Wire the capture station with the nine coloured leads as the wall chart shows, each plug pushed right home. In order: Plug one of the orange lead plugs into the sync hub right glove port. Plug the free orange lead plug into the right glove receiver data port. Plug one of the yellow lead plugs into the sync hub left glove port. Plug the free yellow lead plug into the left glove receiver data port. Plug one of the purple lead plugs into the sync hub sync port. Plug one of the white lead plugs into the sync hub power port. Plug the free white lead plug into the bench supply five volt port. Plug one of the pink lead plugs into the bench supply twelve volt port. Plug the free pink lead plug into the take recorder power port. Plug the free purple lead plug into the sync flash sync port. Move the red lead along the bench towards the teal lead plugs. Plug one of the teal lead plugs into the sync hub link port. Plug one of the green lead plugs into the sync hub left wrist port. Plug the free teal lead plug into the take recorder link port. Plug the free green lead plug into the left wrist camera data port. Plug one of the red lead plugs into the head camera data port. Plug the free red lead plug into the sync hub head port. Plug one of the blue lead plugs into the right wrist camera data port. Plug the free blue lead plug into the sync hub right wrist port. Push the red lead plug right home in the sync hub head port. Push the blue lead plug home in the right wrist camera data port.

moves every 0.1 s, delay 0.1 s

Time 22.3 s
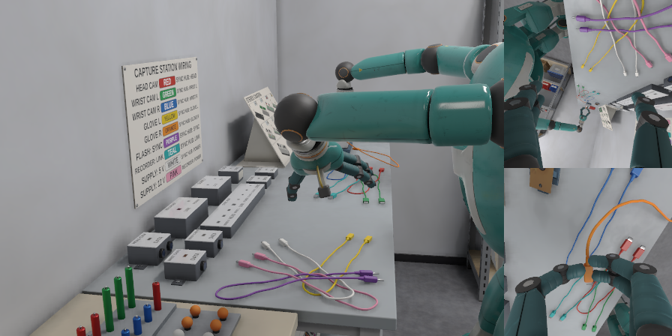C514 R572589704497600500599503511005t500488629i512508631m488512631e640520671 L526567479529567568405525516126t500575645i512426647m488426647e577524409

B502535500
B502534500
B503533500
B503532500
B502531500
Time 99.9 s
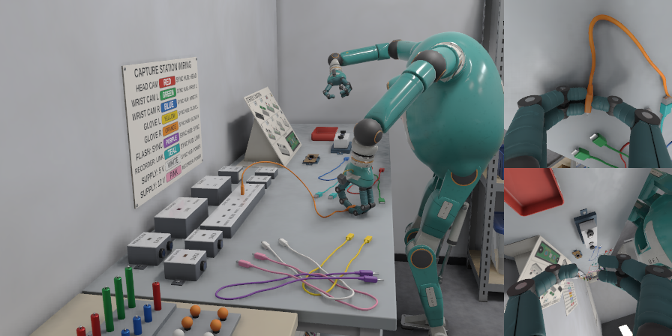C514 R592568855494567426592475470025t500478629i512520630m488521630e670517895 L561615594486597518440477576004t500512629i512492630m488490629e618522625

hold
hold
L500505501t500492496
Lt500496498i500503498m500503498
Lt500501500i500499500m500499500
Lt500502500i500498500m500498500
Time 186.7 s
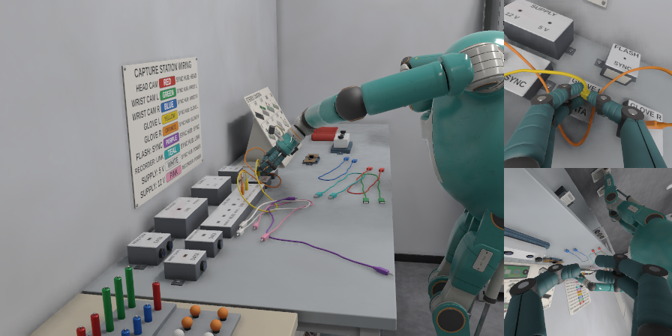C514 R648572799467567434574475438019t500482629i512517631m488517631e707526774 L499602669427568497487491599003t500507643i512486647m488487647e561541603

L515493496495494501500
L514494497496495501500t500476486i500533480m500530483
L511496497497495500500
L507499498498497500500
hold
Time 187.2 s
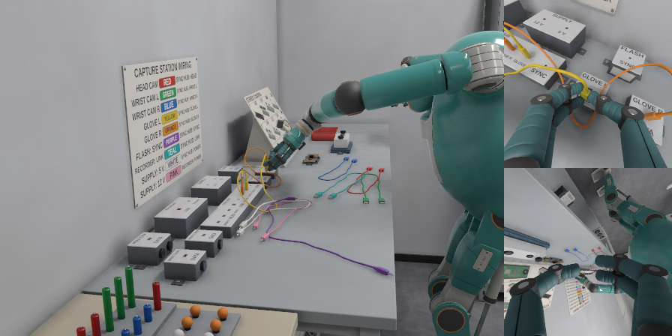C514 R648572799467567434574475438019t500482629i512517631m488517631e707526774 L506599668428567485478498597000t500506643i512486647m488502640e561540606

Lt500478487m500512493
Lt500477487i500534479m500511494
L499500501
L495501502502499498500
L490501503504499495500
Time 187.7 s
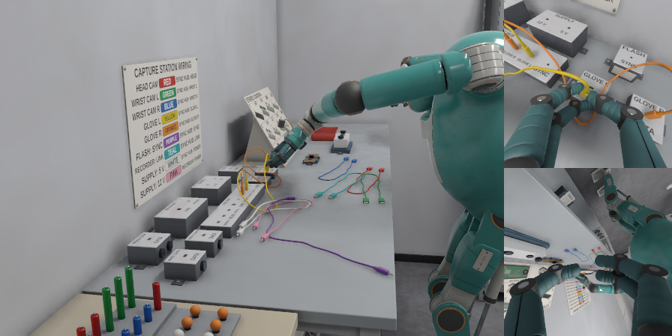C514 R648572799467567434574475438019t500482629i512517631m488517631e707526774 L505599668428568485477497597000t500506643i512486647m488502641e562540607

L484502504506498493500
L481504505507497493500i500535479m500512493
L487506504506498495500
L493506502503500497500
L497506501
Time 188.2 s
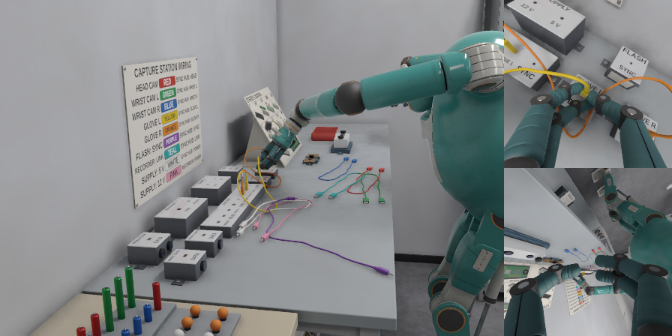C514 R648572799467567434574475438019t500482629i512517631m488517631e707526774 L498602670436576491474490596000t500506643i512486647m488503641e562540608

L500507500
L501507500
L500505500
L500504500
Li500536478
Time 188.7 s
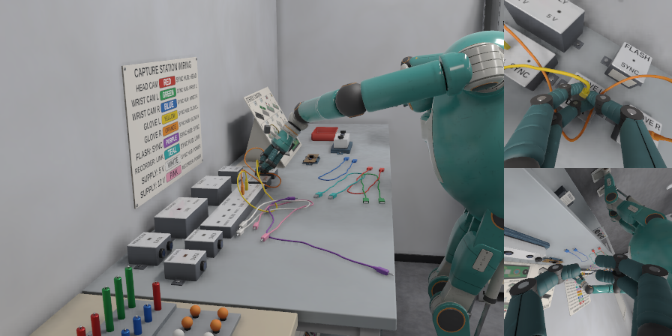C514 R648572799467567434574475438019t500482629i512517631m488517631e707526774 L498604670436576491474490596000t500506643i512486647m488503641e563542609

L500503500
hold
hold
L500503499
L499504498
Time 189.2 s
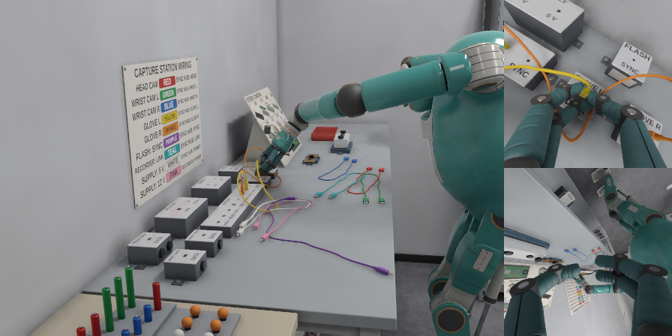C514 R648572799467567434574475438019t500482629i512517631m488517631e707526774 L498604670436576491474490596000t500506643i512487647m488503641e563542609

L499506498
L499507499
L499509499
L499510499
L499510499t500471480i500530484
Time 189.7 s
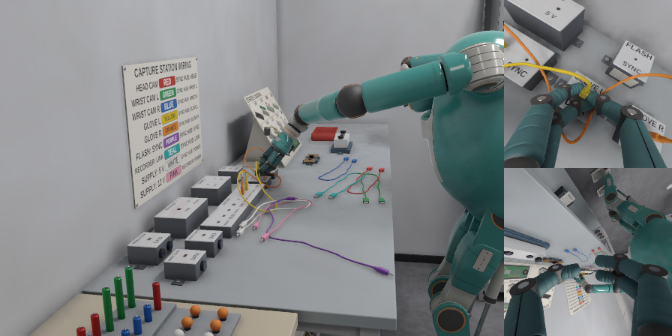C514 R648572799467567434574475438019t500482629i512517631m488517631e707526774 L497605670435576491474489596000t500506643i512487647m488503641e563543609

L500511500
L500511500
L500511499
hold
hold
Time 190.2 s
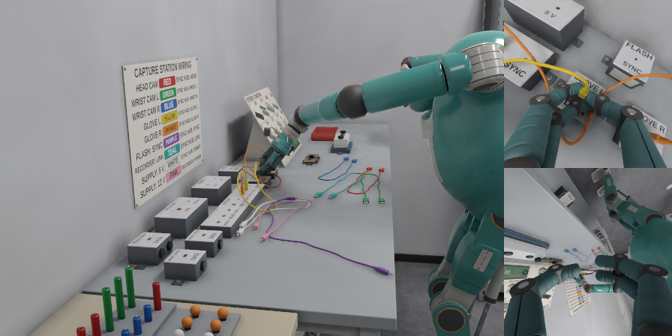C514 R649572799467567434574475438019t500482629i512517631m488517631e706526774 L497606670435575491474489596000t500504642i512485647m488503641e563543610

R493499496500499500500 L499504499t500474483i500532484
R486499491500498500500 L499500500t500482490i500524489m500505497
R477498483500497500500 L498499500t500500499i500509496m500491503
R469497476500496500500 L499499500t500513503i500499499m500481505
R462496471500495500500 L500498500t500515504i500498499m500481505
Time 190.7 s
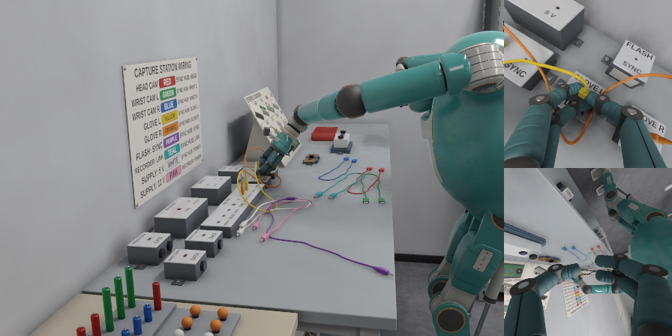C514 R639572791470567432577475441019t500482629i512517631m488517631e705525775 L497606670436576491474490596000t500507642i512483648m488499642e563542609

R458497467500494500500 L502496500i500498499m500482506
R456497466500494500500 L506492499m500484505
R456497466500494500500 L512487500t500501500i500501499m500492502
R457497466500494500500 L517481501500499499500m500499500
R457498466500495500500 L520478500501499498500
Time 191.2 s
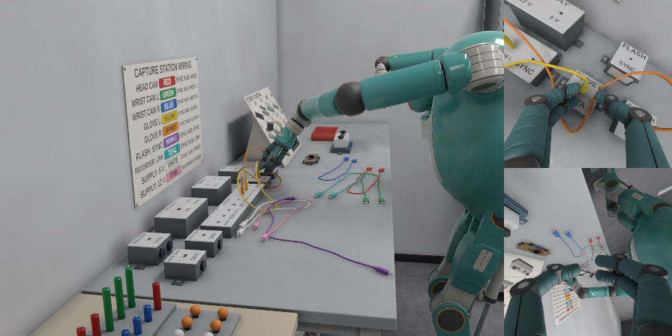C514 R616570772479567429583475451019t500482629i512517631m488517631e694521778 L502599670436577491473489596021t500519646i512482646m488480647e561539607

R458498468500495501500e470506507 L520478497502497494500
R459497469500495501500e469522507 L519480495503495490500
R458498468499495500500e464527506 L517483491505493486500
R458497468500494500500e461526503 L515484488507491482500
R462499470500494500500 L515491484507489478500
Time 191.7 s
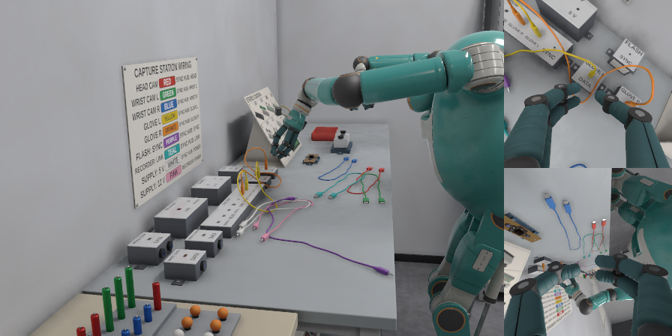C514 R594569753486567427588475460019t500482629i512517631m488517631e675531781 L513589667454589493461487591020t500519645i512482646m488481647e559534600

R467497474500494501500 L514489484508488478500
R477499483500496500500 L514492484508489477500
R487499491500497500500 L514492485508489477500
R495500496 L514496485508489478500
L513500486508489478500
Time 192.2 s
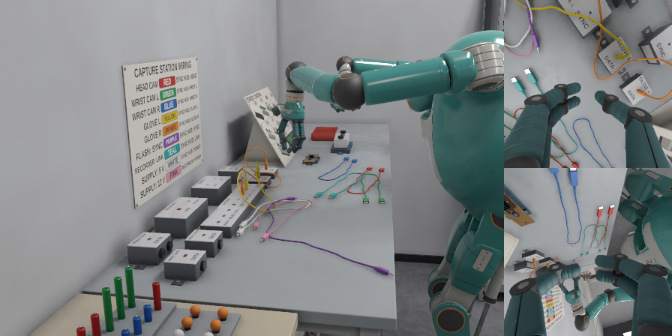C514 R584568744492567426591475467019t500482629i512517631m488517631e662537780 L523584659499600506436495577020t500519645i512482646m488481647e558535591

R500500500 L512503485508489477500
L512506486508488477500
L512508486508488478500
L512508486508489478500
L513508486508489477500e506522485
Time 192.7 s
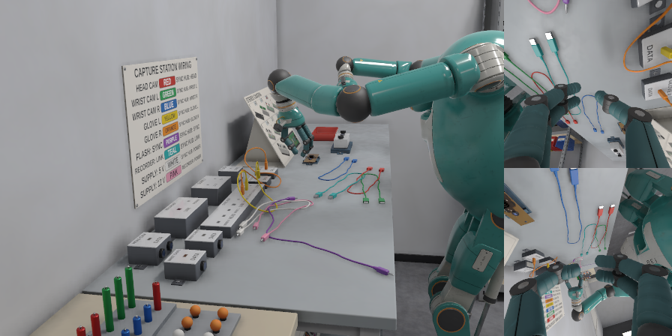C514 R584567744492567426591475467019t500482629i512517631m488517631e662537780 L531587652533591525423510562020t500519645i512482646m488481647e560543583

L513507486508489478500e507524485
L511507488508490479500
L508505491507491482500
L505504494505493486500
L502502496503495491500
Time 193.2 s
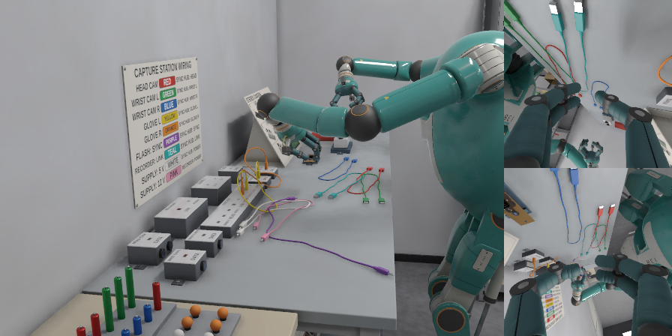C514 R584567744492567426591475467019t500482629i512517631m488517631e662537780 L537589647555570546419530551020t500519645i512482646m488481647e564553576

L501501499501498495500
hold
L501501500500500500500
L500501500
hold
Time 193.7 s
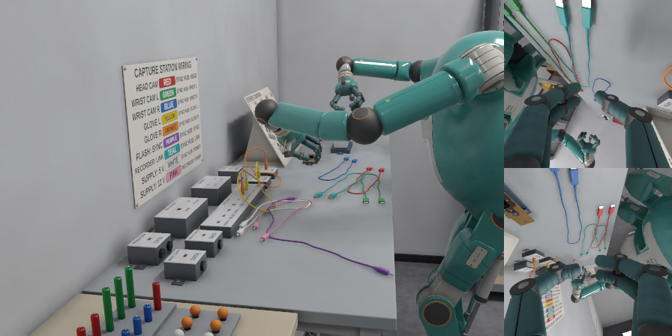C514 R584568744492567426591475467019t500482629i512517631m488517631e662537780 L537590647557567548419533549020t500519645i512482646m488481647e564554576

B502503500
B505510500
B509517500
B513524500
B516528500
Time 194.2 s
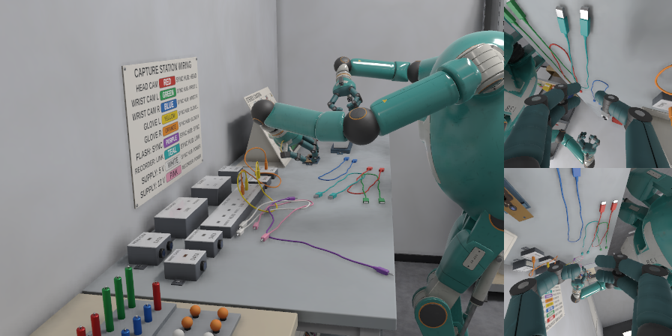C514 R578568739492567426591475467019t500482629i512517631m488517631e657537774 L532590642557567548419533549020t500519645i512482646m488481647e559554571

B517531500
B517531500
B517530500
B515526500
B512521500
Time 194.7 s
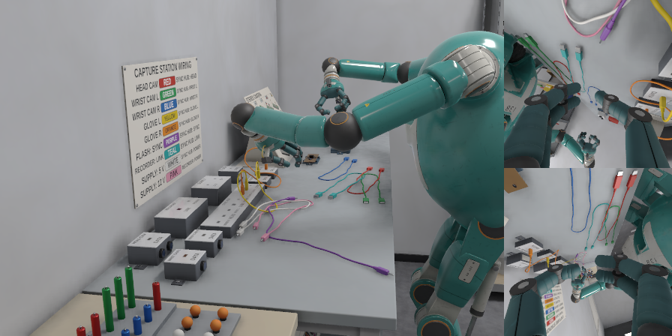C514 R565567725492567426591475467019t500482629i512517631m488517631e644537761 L518590628557567548419533549020t500519645i512482646m488481647e545554557

B508514500
B503507500
hold
hold
hold
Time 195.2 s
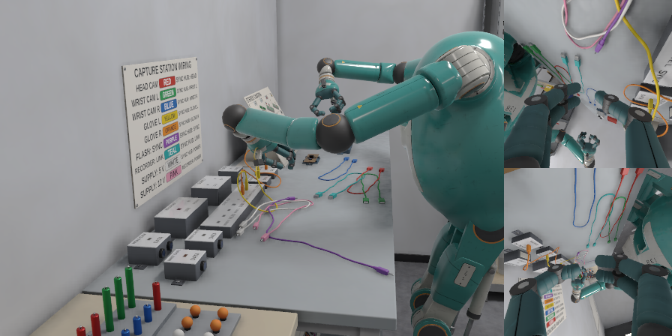C514 R562568722492567426591475467019t500482629i512517631m488517631e641537758 L516590625557567548419533549020t500519645i512482646m488481647e543554554

hold
hold
hold
hold
L500507499t500499500m500502499
L500516497t500496499i500503500m500504499
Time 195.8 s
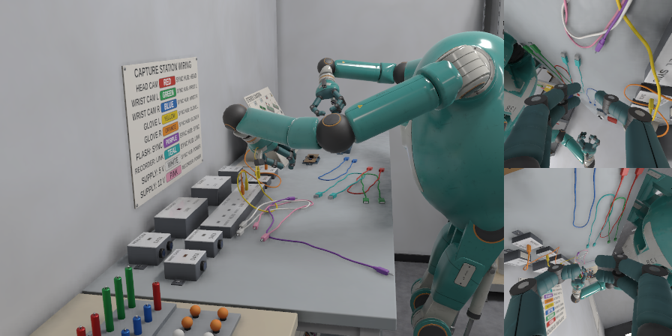C514 R562568722492567426591475467019t500482629i512517631m488517631e641537758 L515590625557567548419533549020t500519645i512482646m488481647e543554554

L501526494500499500500t500499500i500501500m500502500
L500531493500498500500
L500527494
L501519496
L501510498t500501500
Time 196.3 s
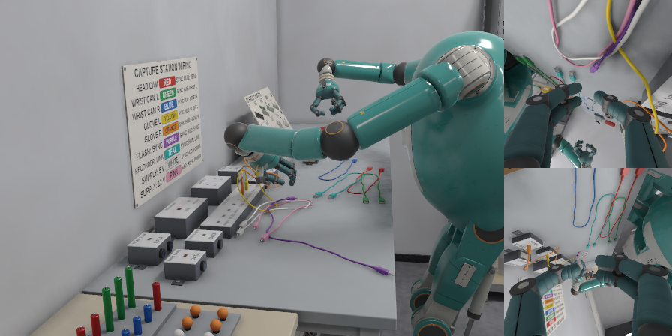C514 R562568722492567426591475467019t500482629i512517631m488517631e641537758 L516604622556567549419533548017t500517645i512483646m488483647e545560553

hold
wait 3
L500499500
hold
hold
hold
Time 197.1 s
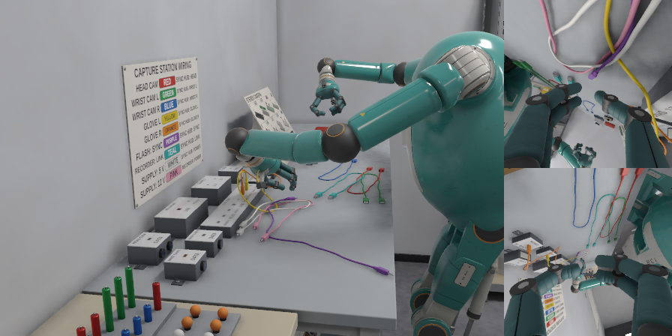C514 R562568722492567426591475467019t500482629i512517631m488517631e641537758 L516605621556567549419533548018t500518645i512483646m488483647e545560553

L500504501501499500500
L501509502501498500500
L502514502500497500500
L502516502
L502515501500499500500
L501511500
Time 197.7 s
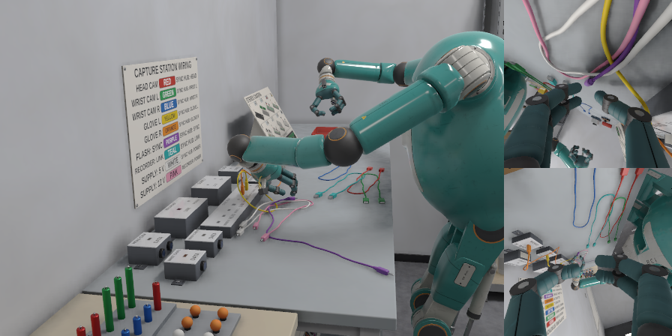C514 R562568722492567426591475467019t500482629i512517631m488517631e641537758 L517611622554567551417533546018t500518645i512483646m488483647e547563553

L501507499
L501505500
L501504499500500500500
L501504499t500501501
Lt500502501
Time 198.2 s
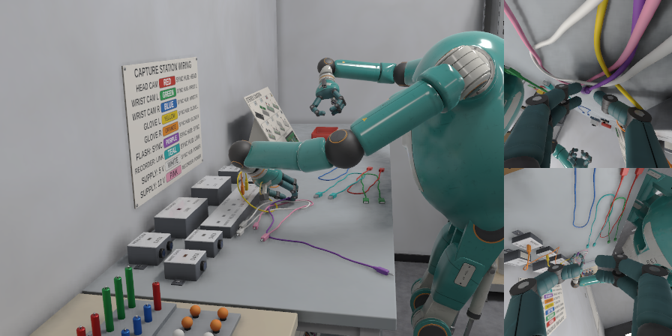C514 R562568722492567426591475467019t500482629i512517631m488517631e641537758 L517614622553567552417531545016t500516644i512483646m488483647e548564553

hold
Lt500499501i500504500m500504500
Lt500497501m500505500
Li500504500m500505500
Lt500497501i500505500m500506500
Lt500497501i500505500m500505500
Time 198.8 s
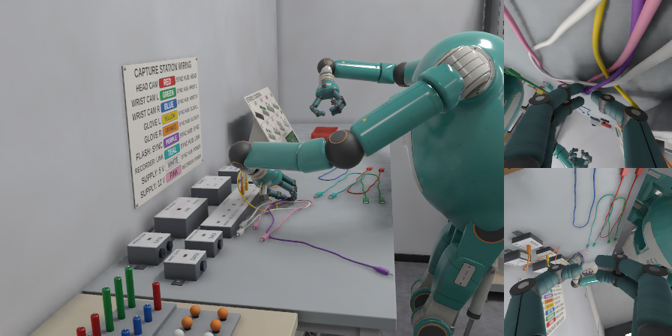C514 R562568722492567426591475467019t500482629i512517631m488517631e641537758 L517614622553567552417532545006t500511645i512487647m488490647e548564553

Lt500497501i500505500m500506500
Lt500501501i500501500m500506500
Lt500502500m500506500
Lm500506499
Lt500493498i500507498m500504498
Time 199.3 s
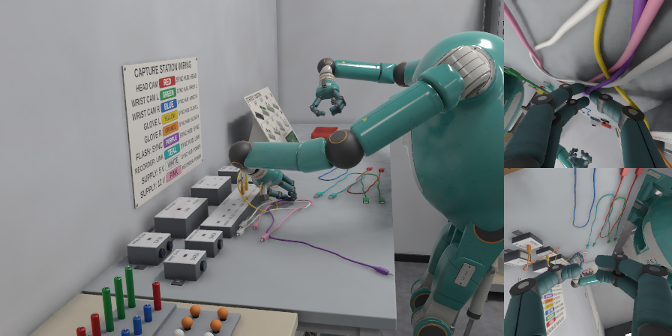C514 R562568722492567426591475467019t500482629i512517631m488517631e641537758 L517614622554567552417532545002t500511645i512487647m488497647e548564553

Lt500481491i500515493m500511493
Lt500472484i500524489m500518489
Lt500472482i500526487m500519488
L501499499
L501494499m500516490
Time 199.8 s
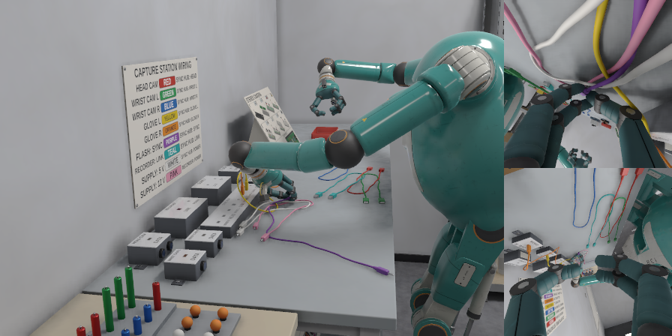C514 R562568722492567426591475467019t500482629i512517631m488517631e641537758 L517613622554567551417532545000t500505644i512487647m488502644e548564553

L501487500500501502500t500477485i500525488m500514491
L501481501499502505500t500482490i500520491m500510494
L504478502498504509500t500488494i500516494m500505497
L506478503497507514500t500490495i500514495m500504498
L507480504496509519500
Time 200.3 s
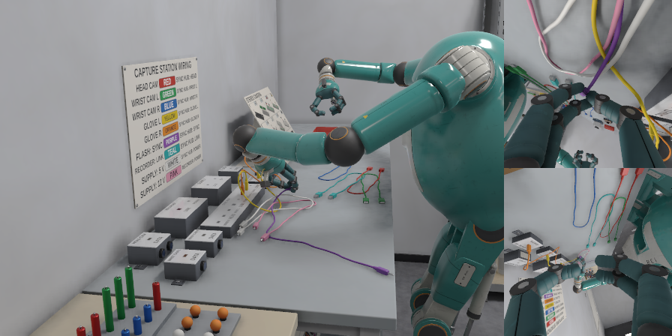C514 R562567722492567426591475467019t500482629i512517631m488517631e641537758 L519603623545578544416519551000t500506644i512487648m488501644e546560548

L509481505496510522500
L510482505495511523500e496490494
L510482505495512523500
L509483506495512523500
L509483506495511523500
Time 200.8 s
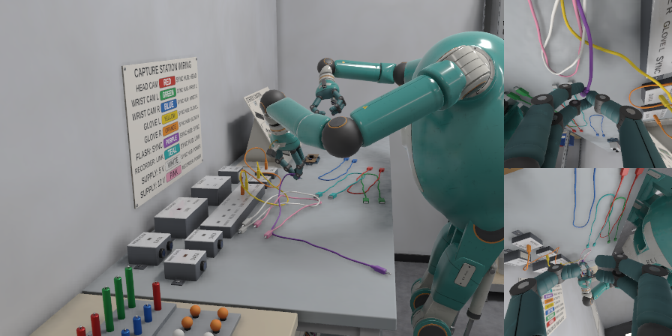C514 R562568722492567426591475467019t500482629i512517631m488517631e641537758 L522594626517594529425494566000t500506644i512486648m488501644e544553544

L508483506495511523500
L505484506495511523500
L500487508495511523500
L496489510495512523500
L492490511495512524500
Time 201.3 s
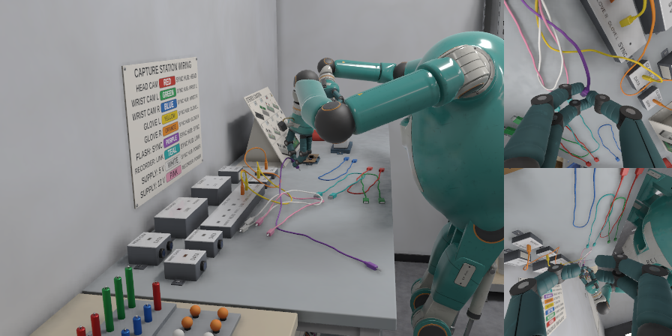C514 R562568722492567426591475467019t500482629i512517631m488517631e641537758 L522585630475595517453473584000t500506644i512486648m488501644e540545548

L490491511495511524500
L488494511495511522500
L486498511496510521500
L482506511497508518500
L478514510497507514500
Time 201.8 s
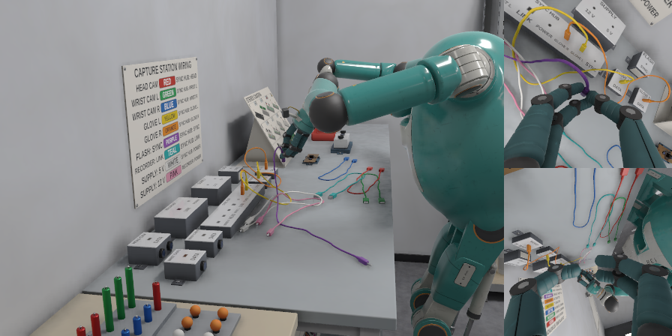C514 R562568722492567426591475467019t500482629i512517631m488517631e641537758 L514584636446582515479469593000t500506644i512486648m488501644e538542554

L476518509498506511500
L478520508498504508500t500488494i500516493m500507496
L484516505499502506500t500485492i500519492m500509495
L490510503500502504500i500518492
L495505501t500489494i500515493m500506497
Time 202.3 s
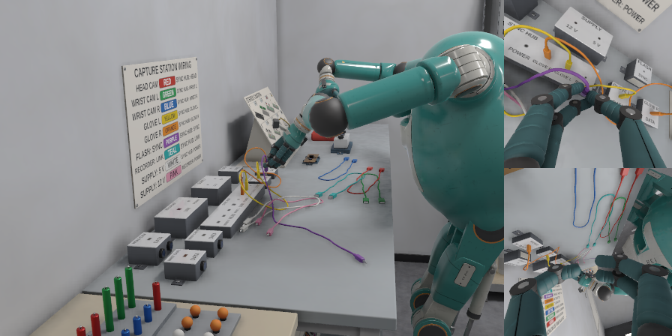C514 R562568722492567426591475467019t500482629i512517631m488517631e641537758 L503593639435574517490470595000t500506644i512487648m488501644e539545555

Lt500489495i500515494
L500500500
hold
hold
hold
